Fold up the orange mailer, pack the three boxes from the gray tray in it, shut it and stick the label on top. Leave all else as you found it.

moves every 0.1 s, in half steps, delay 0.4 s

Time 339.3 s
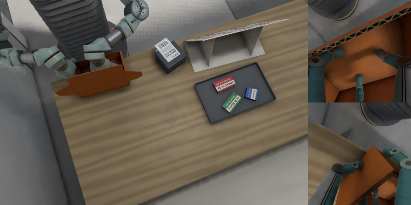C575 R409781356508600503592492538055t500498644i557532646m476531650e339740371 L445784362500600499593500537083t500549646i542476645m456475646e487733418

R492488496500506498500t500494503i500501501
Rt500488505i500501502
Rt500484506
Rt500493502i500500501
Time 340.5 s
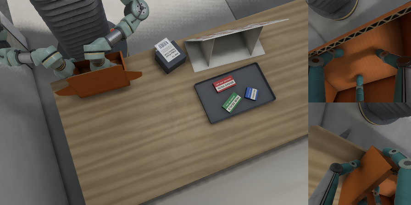C575 R408780356510599503593490534056t500495645i557532646m475528650e337739370 L445784362500600499593500537083t500549646i542476645m456474646e487733418

R490486496494502518500e522472482
R490488494494502516500
hold
hold
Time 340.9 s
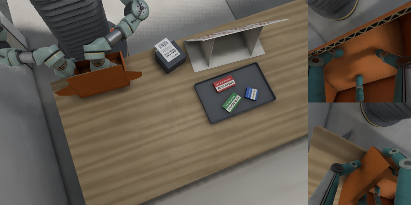C575 R408778356503600502594496534056t500496645i557532646m475529650e339735367 L445784362500600499593500537083t500549646i542476646m456474646e487733418

hold
hold
Rt500518485m488492498
Rt500519484m508481496
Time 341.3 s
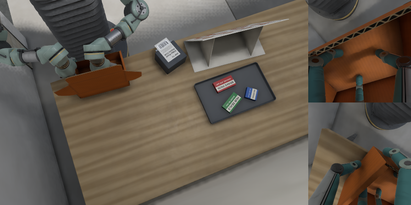C575 R407777356496600500594504535056t500496645i557532646m475529650e342732366 L445784362500600499593500537083t500548646i542475646m456474646e487733418

Rm512479497
Rt500517484
Rt500521480
Rt500522475
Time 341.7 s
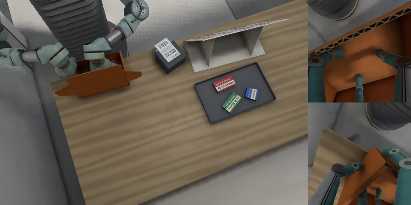C575 R407777356495600499594505535059t500505638i557532646m472531649e342732366 L445784362500600499593500537083t500548646i542475646m456474646e487733418

Rt500520481i499500501
Rt500518484i498500501
R506494504500502502500t500515486i497500502
R506494504
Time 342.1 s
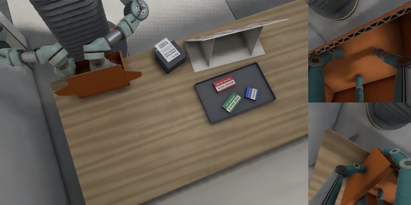C575 R406778355495600499594505534060t500510634i558533646m476529650e341732366 L445784362500600499593500537083t500549646i543476646m456474646e487733418

hold
hold
R506500504500502500500
R504504504
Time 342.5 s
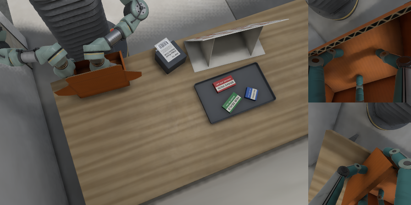C575 R406777355495600499594505534062t500512635i557534647m476530650e341732366 L445784362500600499593500537083t500549646i543476646m456475646e487733418

R504510504
R502514504500502500500
R502516504
R502520504502502500500
R502524504t500498498i498498498
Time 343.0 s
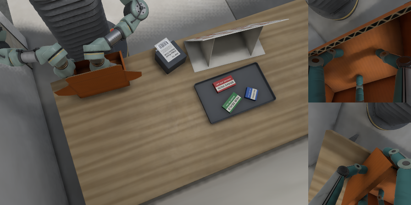C575 R406778355496600499594505534062t500512635i557534648m476531650e341733366 L445784362500600499593500537083t500549646i542476646m456474646e487733418

R500526504t500494501i500499497
Rt500491502i501499497
Rt500494501i499500498
Rt500500497i497500500
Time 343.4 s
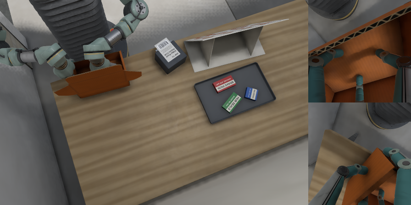C575 R405778355498600498594503534062t500513633i558534648m477531650e340734367 L445784362500600499593500537083t500549646i542476646m456474646e487733418

Rt500507493i495501502
R492508500
R492508500t500514488i499500503
Rt500518483i498498503 L506500502502502500500
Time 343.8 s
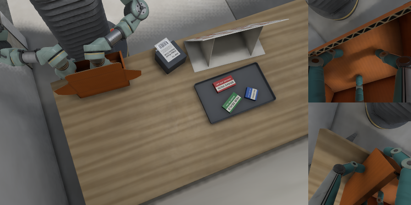C575 R407781355498600499594502534052t500504634i558532644m480525650e340736368 L445784362500600499593500537083t500548646i542475646m456473646e487733418

R496508500t500520481i496496504 L506462490502506500500
Rt500520481i493494505 L504424480500516502500
R502508502t500520480i489492504 L496390474494532508500t500502500i502499500m499500500
Ri484489503 L482388474490548514500e506452476
L468398474486558518500e494470480
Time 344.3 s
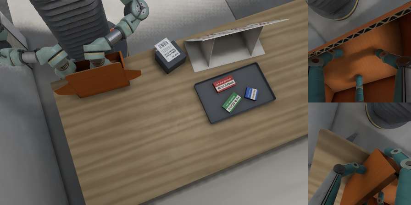C575 R406781355498600499594502534060t500509631i560535646m479528649e340736368 L445783362500600500593500536084t500549647i543475646m456473646e487732418

L448424468484562520500e472492480
L426454461482558518500e446514478
L410488459482554518500
L408516459482546516500
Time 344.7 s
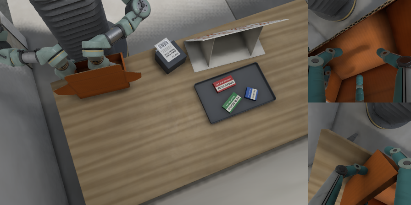C575 R406780355497600498594503534060t500512632i558532647m478529650e340735368 L444768358495600497598505519088t500552647i545474646m455474647e489724413

L426526467486536512500
L456520482
hold
hold
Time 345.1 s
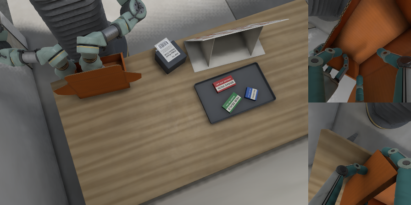C575 R406780355497600498594503534058t500511632i556531647m478529650e340735368 L432761351483598491598516485088t500552647i545474646m455474647e479727410

hold
L500498502
hold
hold
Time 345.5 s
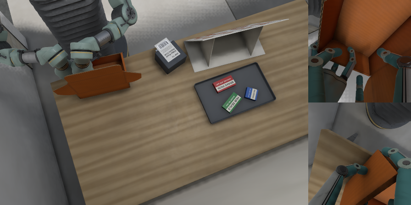C575 R406780355497600498594503534059t500512632i556531647m478530650e340735367 L425764347478597489594519473088t500552647i545474646m455474647e474730410

hold
L502496504
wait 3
L500498502
hold
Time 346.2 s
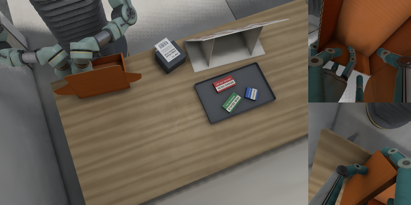C575 R406780355497600498594503534059t500512632i556530647m478530650e340735368 L425764348478597489594519473088t500552647i545474646m455474647e474730410

hold
L504504502
L506508504
L506514504
L504518502
L502522502
L502522502
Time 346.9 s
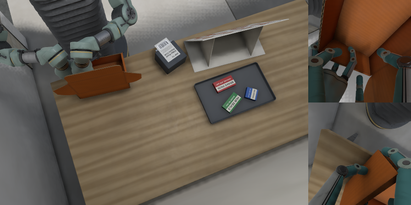C575 R406780355497600498594503534059t500512632i556530647m478530650e340735367 L425765348478597489594519473088t500552647i545474646m455474647e474731410

L502528502500500500500
L502532502
L502532502m501502502
Lm501503503
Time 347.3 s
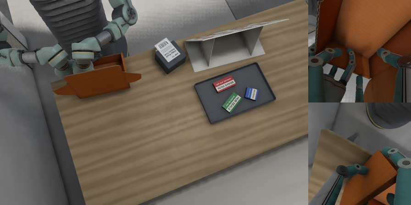C575 R406780355497600498594503534059t500512632i556530647m478530650e340735368 L425767348477596488594519472089t500552647i545474646m454473646e474732411

Lm502504503
Lm503505504
Lm506507503
Lm509510502
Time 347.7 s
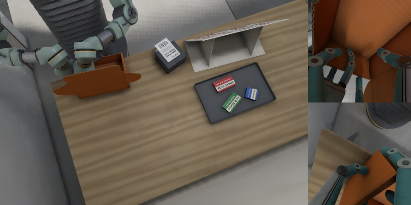C575 R406780355497600498594503534058t500512632i555530648m478530650e340735368 L425768348474595485594521472091t500552647i545474646m453471644e475735413

Lm510511501
Lm510511500
L506486502m511512500
L504462498m512512499
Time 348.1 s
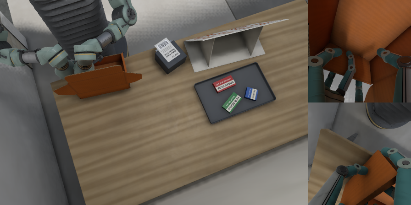C575 R406780355497600498594503534059t500513632i555530648m478530650e340735367 L425771348476596488594520472093t500552647i545474646m450469648e474735413

L508450498500500494500m513512499
L516454500500504488500m512511498
L520474502500506486500m509509498e502478488
L514496502m501501499
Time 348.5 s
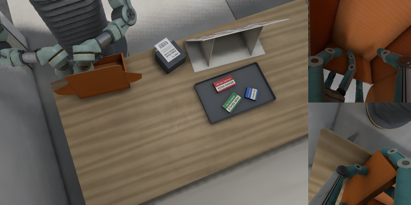C575 R407780355497600498594503534059t500512632i555529648m478531650e341735367 L424770348477597489594519472091t500552647i545474646m451471648e474734412

L506510502m494494500
L504520504m493493501
L504524506m494494501
L506524506
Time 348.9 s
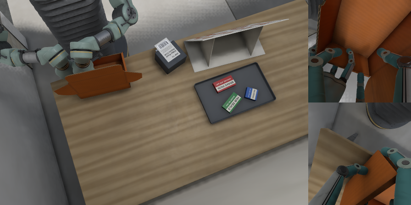C575 R407780355497600498594503534059t500512632i555529648m478530650e340735367 L427765348482598489594514470082t500552647i545474646m462482646e475729409

L504524506m496496500
Lm496495500
Lm496495500
Lm496494500
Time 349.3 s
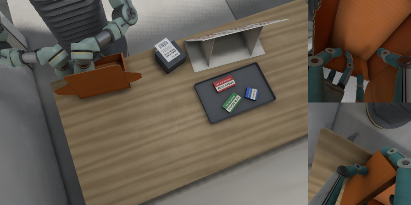C575 R406780355497600498594503534060t500513632i555529648m477531650e340735368 L428768348483598489594513470086t500552647i545474646m457477646e475732411

Lm496494500
Lm496494500
Lm496494500
Lm496495500
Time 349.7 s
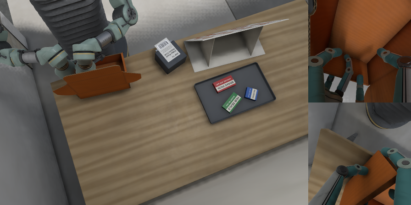C575 R406780355498600498594503534059t500512632i555530648m477530650e340735368 L428770348483598489594513470087t500552647i545474646m456476646e475733411

L498496502m496495500
L498476500
L496456498m496495501
L490454494500504496500
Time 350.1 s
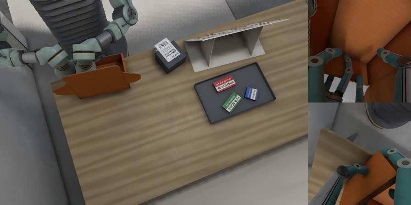C575 R406780355498600498594503534059t500512632i555530648m477530650e340735368 L429770348483598489594513470088t500552647i545474646m455474646e475733412

L484468494502508494500m496495500
L486490496m499499500
L492506498502504496500m502503500
L500512500m503504500
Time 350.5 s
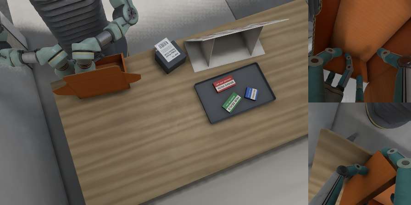C575 R406780355498600498594503534060t500513632i555530648m477531650e340735368 L428765348483598489594513469090t500552647i545474646m453472647e475730410

L504514504
L506514506
L506518506
L508522506m503502500
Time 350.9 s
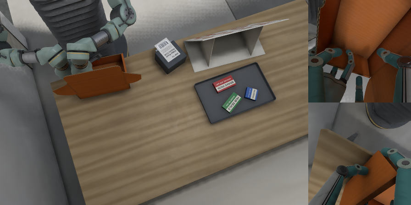C575 R406780355497600498594503534059t500513632i555530648m477530650e340735367 L426765347486599491594510467090t500552647i545474646m453472647e473728408

L508526506m504503500
Lm506504501
hold
Lm509506502
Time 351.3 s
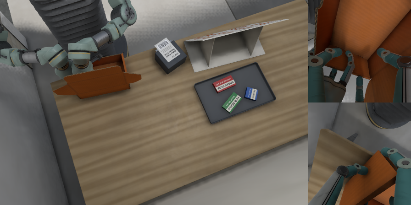C575 R406780355497600498594503533059t500512632i555530648m477530650e340735367 L427766347484598489593511466091t500552647i545474646m451471646e474729409

Lm510507502
Lm511508502
Lm512508502
L504520504m513509502
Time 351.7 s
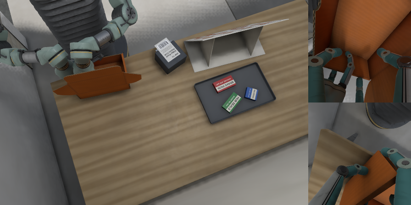C575 R406780355497600498594503533060t500513632i555530648m477531650e340735368 L427767348483598488593512466093t500552647i545474646m449470645e474731410

Lm514509502
Rt500502498i501502500m506492499 Lm514510502
R502508504t500501499i500501500m500501500 Lm515510502
Rt500499499i501501500m499501500 Lm516510502
Rt500498499i501500501m497501500 L506522504508500492500m517510502
R502506502t500497499i502501501m496501500 Lm517510501
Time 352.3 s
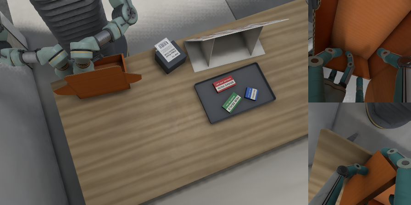C575 R406780355497600498594503533059t500512632i555530648m477531650e341735367 L427767348483598487593512466092t500552647i545474646m450471646e475731410

R504504502t500487504i506504500m493499498 Lm517511501
Rt500460511i513508499m487496497 Lm518511501
R504502502t500446513i513509499m483497497 Lm519511500
R504500500t500451509i510508498m481503498 Lm519511500
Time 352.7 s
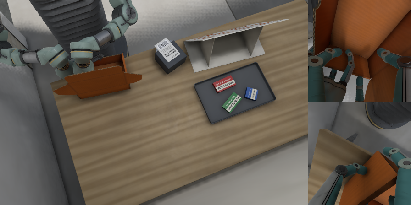C575 R407781355497600499594503534063t500509632i560533647m475533650e341735368 L427766348482598487593512466091t500552647i545474646m451472647e475731410

R504500500t500465504m477508498 Lm520511500
R504500498t500480500i498501501m484503499 Lm520511499
R506500500t500488500i495500502m492500500 Lm521512499
Ri493499503
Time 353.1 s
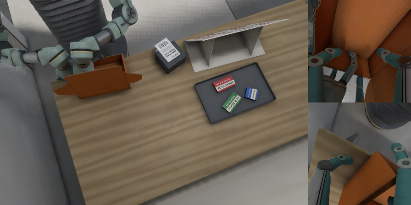C575 R407781356497600500594503534105t500458646i578543644m459530647e341735368 L427766347482598487593512465091t500552647i545474646m451473647e475731410

Ri491499503 Lm521512499
Ri492499502 Lm522512499
Ri493500502m500499500
Ri495500501
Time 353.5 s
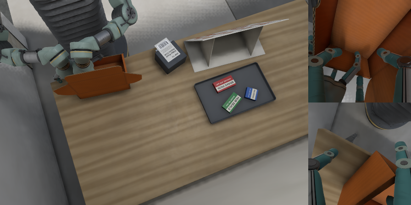C575 R407781356497600499594503534128t500436647i576543645m444533647e342735368 L427766347482598487593512465090t500552647i545474646m452473647e475731410

Ri496500501 Lm523512498
hold
hold
Lm523512498
Lm523512498
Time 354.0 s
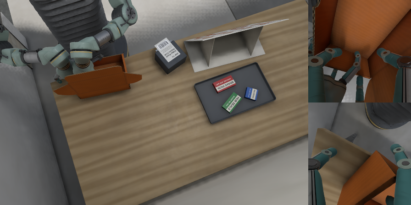C575 R407781356497600499594503534124t500436647i570541647m444532647e342735368 L427766347482598487593512466090t500552647i545474646m453474646e475731410

Lm523512498
Ri499501500 Lm524511498
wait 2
Ri500500501
hold
Lm524511498
Ri498499501 Lm525511498
hold
Ri497498501
hold
Ri497499501
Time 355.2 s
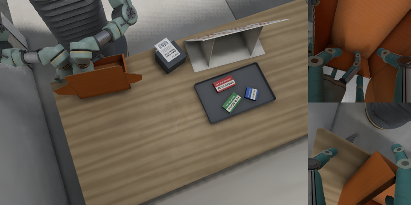C575 R408781356497600499594503534125t500436647i571541647m444532647e342735367 L427766347482598487593512466089t500552647i545474646m454474647e475731410

L508524508
Ri498500501 Lm526512498
hold
hold
hold
hold
hold
Lm526511498
hold
Lm527511498
hold
hold
hold
hold
hold
hold
Lm527511497
hold
hold
hold
Ri497500502
hold
hold
hold
Ri496499501
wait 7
Lm528511496
Ri498500500
hold
Ri499500500
hold
hold
hold
Ri499500501
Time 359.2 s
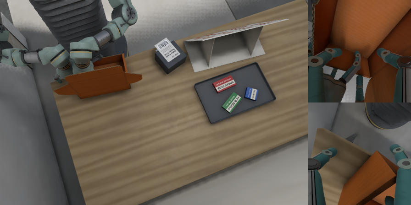C575 R408781356497600499594503534124t500436647i570541646m444532647e342735367 L426766347482598487593512466088t500552647i545474646m455474646e474731410

Lm525510497
hold
Lm523510498
hold
Lm522510499
Ri498499502
Lm521510499
Ri497499502
Ri496498502 Lm521510499
Lm520510499
Ri495498501
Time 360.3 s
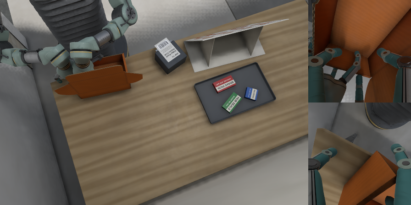C575 R408781356497600499594503534126t500436647i573542646m444532647e342735367 L427766347482598487593512466087t500552647i545474646m457474646e475731410

hold
Lm519510500
R500500498i498499501
Lm518510500
hold
Ri499500501 Lm517510500
hold
hold
Lm517510500
Lm516510500
hold
hold
Lm515509500
hold
hold
Ri497498501
Lm514509500
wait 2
Lm513509500
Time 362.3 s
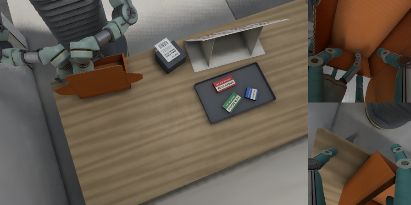C575 R408781356497600499594504533124t500436647i570540647m444532647e342735367 L427766347482597487593512465088t500552647i545474646m456474647e475731410

Ri498500500 L506518504
L500498502e484484486
L508482506510498490500e492474484
Ri499501501 L538480522510494482500m512508499
R500494502i500500501 L572492537508490476500
R502480506 L594518541506486472500m497498500
R502462506i501500500 L594548533502488474500m490493501
R502452506e504470482 L574580519492492480500m489493500
